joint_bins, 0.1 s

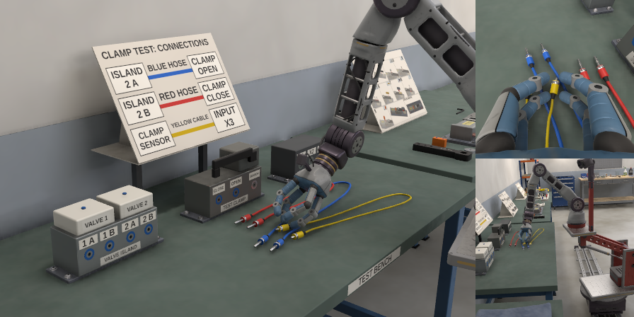R joints 0 39 129 -79 -47 104, 754 177 33, 28 71 -65, 93 -36 0, 14, tips 18 -15 146, 18 15 146, -18 15 146, -18 -15 146. Torso joints 435. Base. Camera 185 1427 620, 47 -83 -31, -87 -49 1

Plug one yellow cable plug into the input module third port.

127 127 132 140 129 123 29 128 128 128 128 128 128 128 128 128 128 128 128 128 128 128 128
